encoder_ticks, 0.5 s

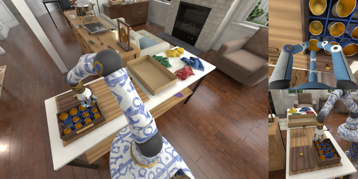R joints -1 38 27 96 -27 54 -24, 524 147 112, 0 -9 -100, 46 89 -8, 23, tips 0 -20 146, 17 10 146, -17 10 147. Torso joints 537. Base. Camera 4 109 756, 53 -35 -77, -55 -83 0
2039,2485,2353,3137,1746,2661,1780,23,0,-20,146,17,10,146,-17,10,147,537,0,0,2048

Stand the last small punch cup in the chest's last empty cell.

2171,2482,2292,3119,1805,2639,1788,24,0,-20,146,17,10,146,-16,10,146,537,0,0,2048
